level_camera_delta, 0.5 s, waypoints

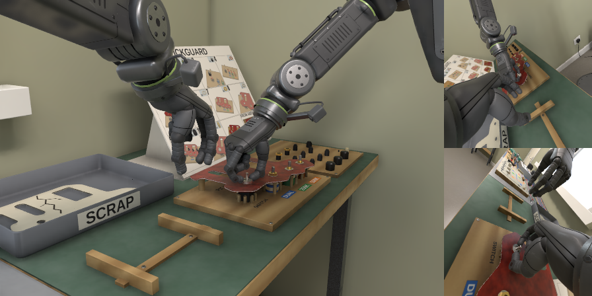R 43 242 655, -5 100 -4, -84 -6 -54, 6, tips 14 26 91, 15 52 90, 5 36 55, -8 34 49, -18 33 45. L -39 165 531, 0 100 0, -52 0 -85, 40, tips 13 -13 104, 20 -66 105, 6 -65 105, -8 -34 56, -18 -33 50. Base. Camera 273, 0 26 96, 100 -1 0

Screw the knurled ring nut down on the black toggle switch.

R501498496499448500505t500497500i500503499m500500502r500500501l500500501 L500500501500500500499t500500500i500501500m500499500r499500500l500500500 B500500500
